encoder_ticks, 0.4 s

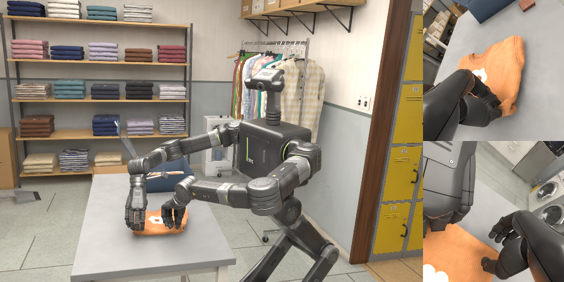R joints 73 29 -71 76 86 -60 -26, 568 -71 47, 0 0 -100, 41 91 0, 35, tips 15 22 124, 21 72 125, 4 72 125, -13 72 122, -28 75 109. L joints 85 26 -97 95 95 -45 -22, 439 -30 35, 0 0 -100, -7 100 0, 0, tips 13 -37 125, 19 -52 126, 4 -52 126, -12 -47 122, -27 -49 109. Torso joints 272. Base. Camera 982 1107 713, -50 -83 -26, -86 51 4
2875,2380,1236,2917,3021,1371,1756,35,15,22,124,21,72,125,4,72,125,-13,72,122,-28,75,109,3020,2343,941,3131,3130,1536,1799,0,13,-37,125,19,-52,126,4,-52,126,-12,-47,122,-27,-49,109,272,0,0,2048

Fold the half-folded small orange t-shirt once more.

2896,2397,1244,2955,3009,1352,1816,35,15,21,124,21,73,124,4,72,125,-13,73,122,-28,75,109,3020,2343,941,3131,3130,1537,1800,0,18,-70,110,20,-33,118,5,-43,121,-12,-47,122,-27,-49,109,272,0,0,2048
